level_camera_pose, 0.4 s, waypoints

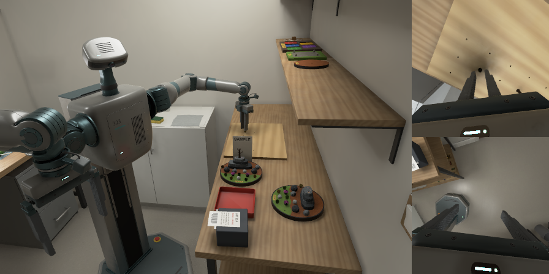R -331 458 481, 0 100 0, -55 0 -83, 128. L 201 731 1594, 0 100 0, 47 0 -88, 27. Base. Camera 780, -3 44 90, 100 6 0
R417614370500600500445500417128 L550683649500600500547500412027 B500500500

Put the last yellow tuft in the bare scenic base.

L552687649500600500547500412024
